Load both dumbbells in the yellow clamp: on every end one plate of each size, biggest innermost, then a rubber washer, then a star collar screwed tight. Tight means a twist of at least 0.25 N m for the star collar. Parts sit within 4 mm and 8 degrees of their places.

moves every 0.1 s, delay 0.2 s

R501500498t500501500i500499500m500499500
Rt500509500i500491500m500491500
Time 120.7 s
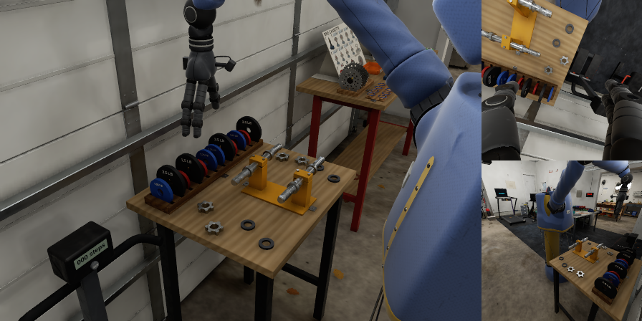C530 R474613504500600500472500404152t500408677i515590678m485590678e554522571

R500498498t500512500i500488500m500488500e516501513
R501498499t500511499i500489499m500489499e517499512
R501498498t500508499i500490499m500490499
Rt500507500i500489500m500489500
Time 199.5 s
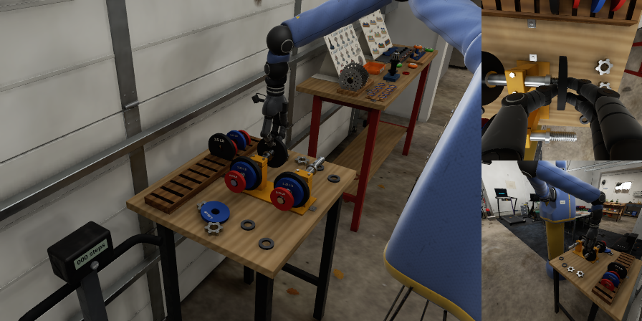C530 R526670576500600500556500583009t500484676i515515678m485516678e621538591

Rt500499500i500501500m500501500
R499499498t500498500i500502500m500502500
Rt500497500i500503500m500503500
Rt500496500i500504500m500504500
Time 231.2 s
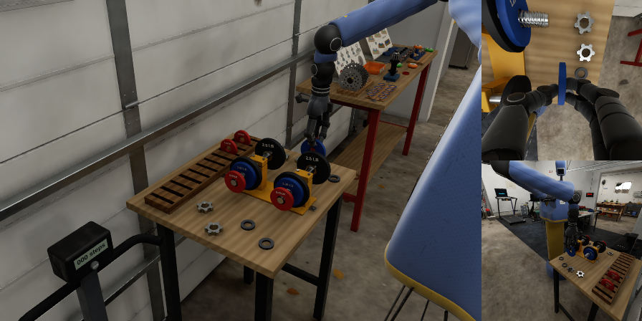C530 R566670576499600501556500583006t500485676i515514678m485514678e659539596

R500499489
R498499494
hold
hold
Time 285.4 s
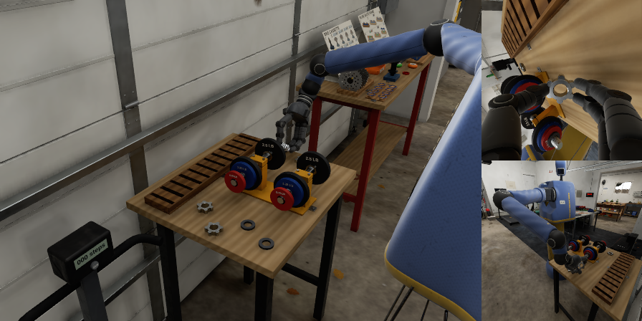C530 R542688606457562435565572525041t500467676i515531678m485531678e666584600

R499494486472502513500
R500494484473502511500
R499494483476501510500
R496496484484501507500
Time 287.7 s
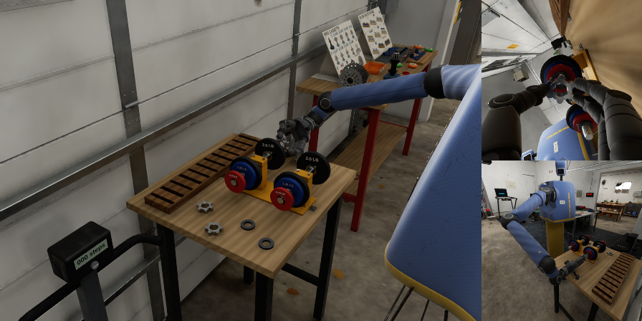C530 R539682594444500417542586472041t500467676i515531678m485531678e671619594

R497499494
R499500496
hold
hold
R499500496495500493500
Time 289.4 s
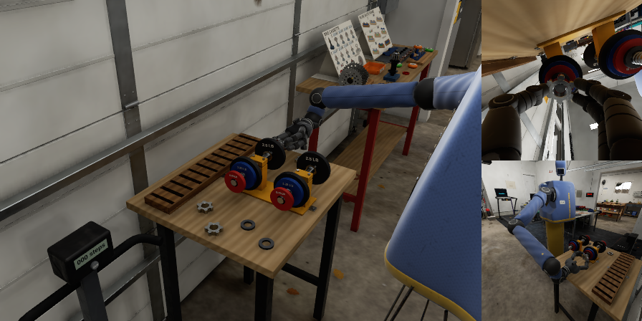C530 R538681592444500417574454451041t500467676i515530678m485530677e664629591

R499499495476500463500e494486506
R500499496480500469500e495486505
R500500496485500478500e495488505
R500500496492500488500
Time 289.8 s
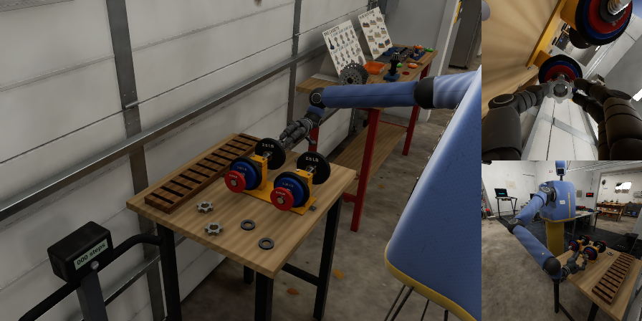C530 R537681592445499417532408479041t500467676i515530678m485530677e664628591

R500500496497500495500
hold
Rt500521494i500483495m500484496
Rt500518495i500486496m500487497
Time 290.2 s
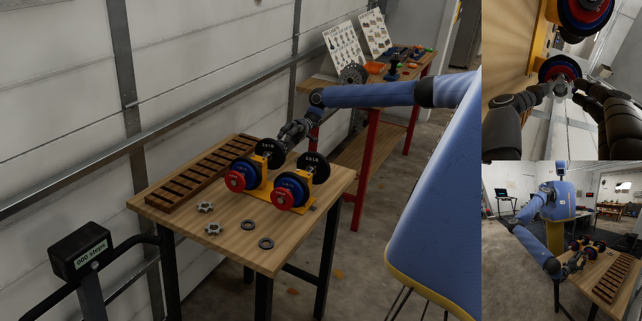C530 R537681592445499417522403487041t500467676i515530678m485530677e664627591

R500498494t500507498i500494498m500494499
R500496493t500499500i500501500m500501500
R499494491t500499500i500502500m500502500
R500492488t500499500i500504501m500504500
R508491483t500499499i500505500m500505500
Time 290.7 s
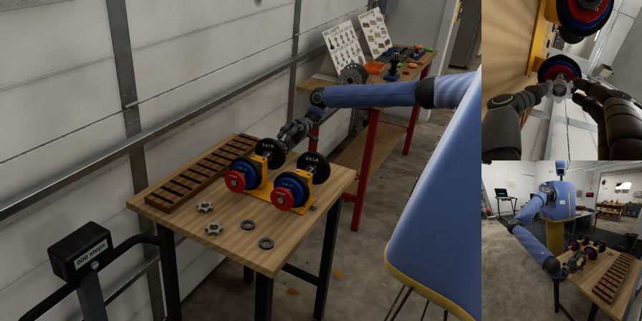C530 R537680592444499417521403486044t500463677i515530678m485530678e665628591

R518490478t500495499i500512500m500511500
R521483478500500501500t500496499i500511500m500511500
R517474482
R505470491
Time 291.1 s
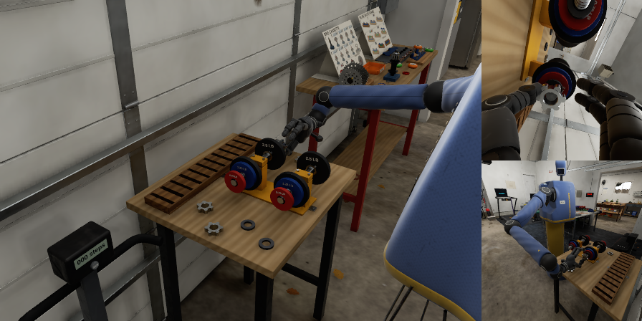C530 R542677587444500417521403486064t500452677i515539678m485538678e673631589

R493469499
R480475507t500506500i500501500
R471484512
R469500512t500499501
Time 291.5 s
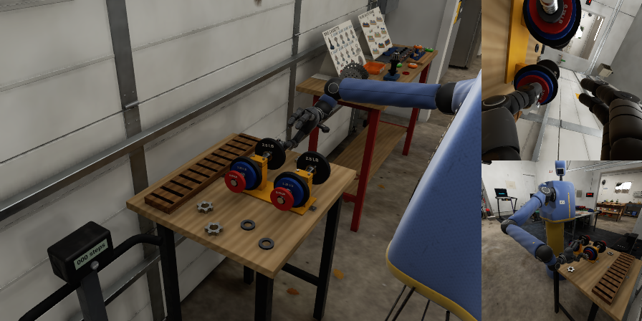C530 R544665585444500417520403486068t500453676i515544678m485544678e682631587

R473514510t500495501
R483525505t500493501e470481509
R493532499t500491501
R507533491t500490501
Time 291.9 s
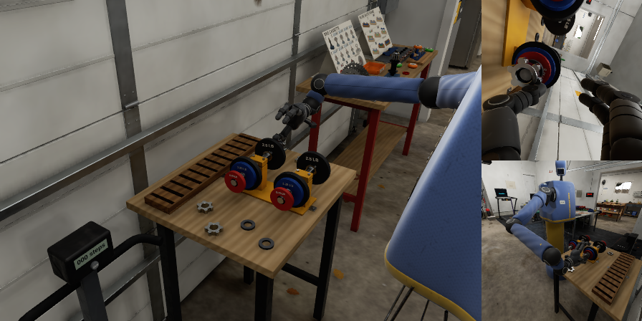C530 R532666592444499417522403486062t500460676i515544678m485544678e668628591

R518530483t500490501
R525515480
R527502478
R523489479t500501500
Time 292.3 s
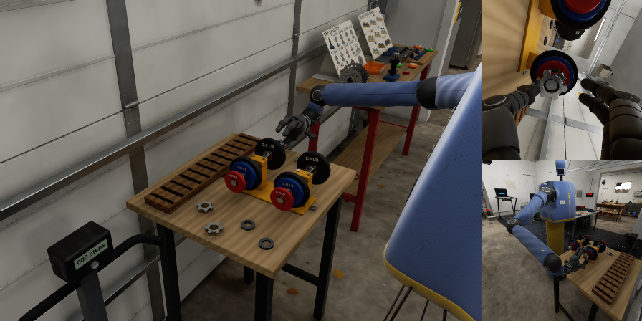C530 R536677589444499417522404486072t500449677i515544678m485544678e667628591

R516478484t500503500
R504471492500500500500t500504500
R493468499t500506500
R481473507t500510500
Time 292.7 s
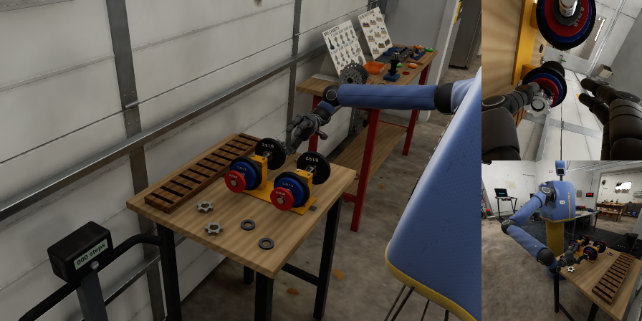C530 R544670583444500417520403486077t500445677i515544678m485544678e683631587

R470480514t500510499
R468501514t500503500
R472514512t500498500
R482525506t500495501
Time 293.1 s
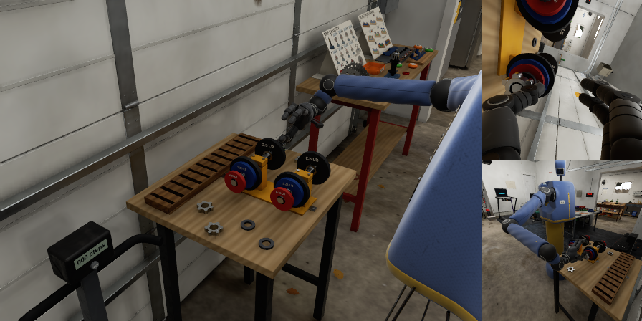C530 R535663588444500417521403486061t500460676i515544678m485544678e673628590

R493531499t500492501
R506532491t500490501
R518530483t500489501
R526516479t500494500
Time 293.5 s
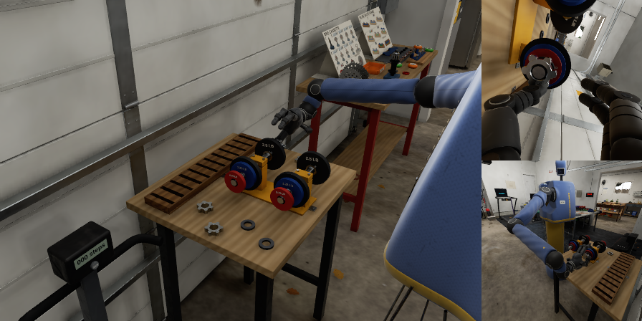C530 R531673591444499417523404485067t500455677i515544678m485544678e665628591

R528503478
R523489480t500500499
R516478484t500503500
R504470491t500505500
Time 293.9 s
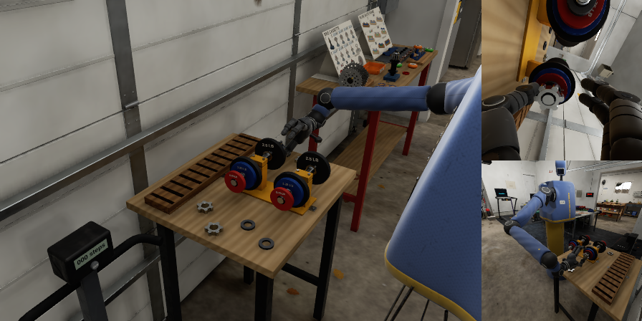C530 R541675583443500418522404485075t500447677i515544678m485544678e679633587

R493469499t500507500
R481473507t500509500
R470481514t500508500
R468500514
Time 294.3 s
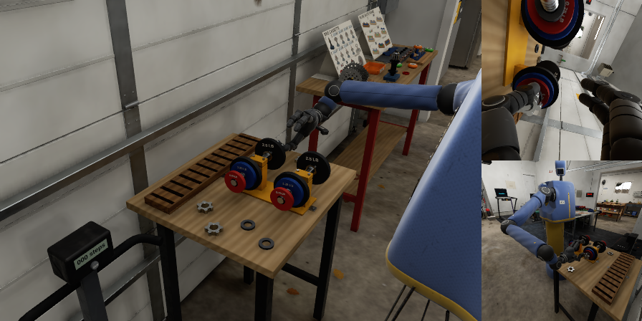C530 R541664583443500418520403486067t500454676i515544678m485544678e681631587

R472514512t500497500
R483525506t500495500
R493532499t500492501
R506533491t500491501
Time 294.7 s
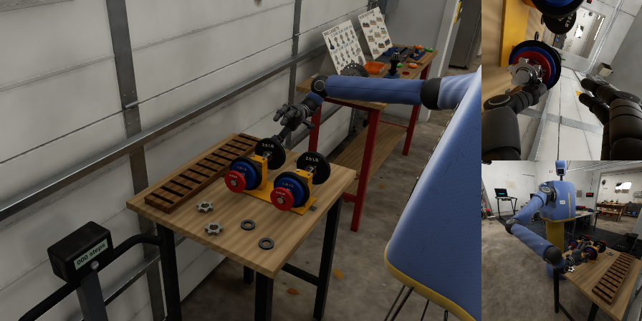C530 R530667589444499417522403486061t500461676i515544678m485544678e667628591

R518530483t500489501
R526515480
R527502478
R523488480
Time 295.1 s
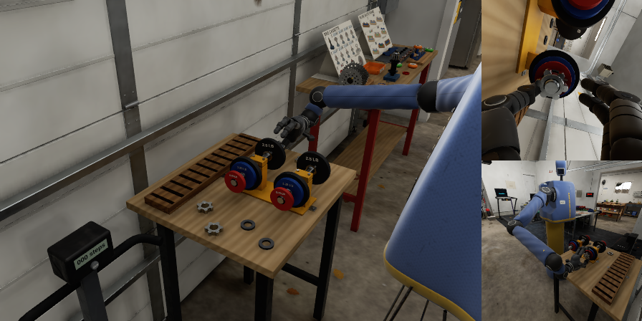C530 R534677586444499417523404485071t500450677i515544678m485544678e668631590

R516477484t500502500
R504471492t500504500
R493469500t500506500
R481473508t500509500
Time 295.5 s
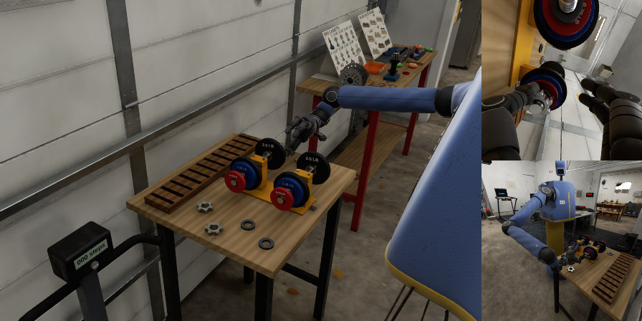C530 R542670580443500418521403486076t500446677i515544678m485544678e683634586

R470482514t500508500
R468501514t500502500
R472514513t500497500
R482525506t500494500
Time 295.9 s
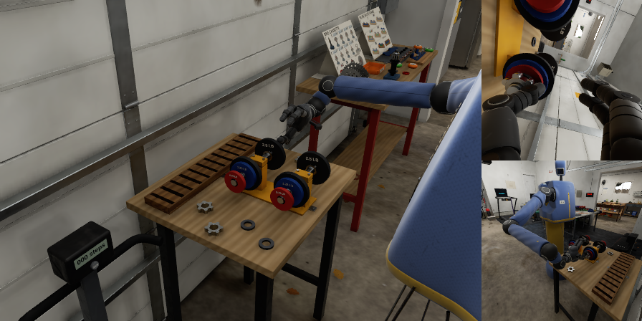C530 R534663585444500417521403486061t500460676i515544678m485544678e673630589

R493532499t500492501
R506532491t500490501
R517530484t500489501
R516518485t500495500
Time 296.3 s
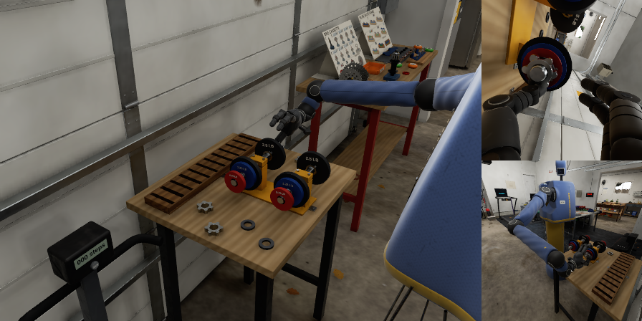C530 R529674588444499417523404485068t500454677i515544678m485544678e665630590

R508507491
hold
Rt500502500
Rt500499500i500497500m500498500
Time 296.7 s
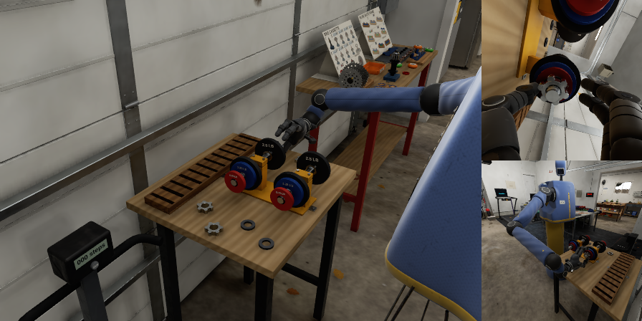C530 R533678585443499418522404485074t500448677i515544678m485544678e669633589

R500501497t500499500i500489500m500489500
R500502497t500505500i500497500m500497500
R499504497t500514499i500493499m500493499
R499505497t500524496i500488497m500488497
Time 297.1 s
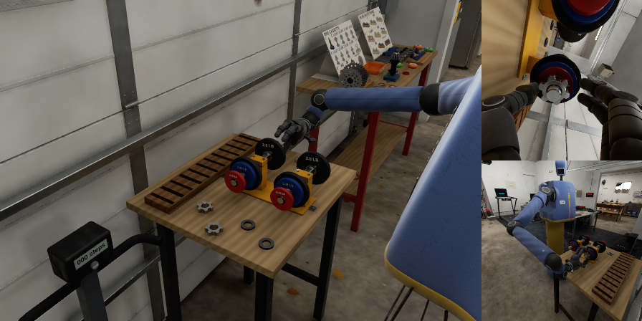C530 R533678585444499417522404486068t500448677i515539678m485539678e669633589

R499505497t500524495i500485496m500485497
R499504497t500522495i500486497m500486497
R500502497497499495500i500490498m500488498
R501501496493499488500t500518496i500486497m500485497
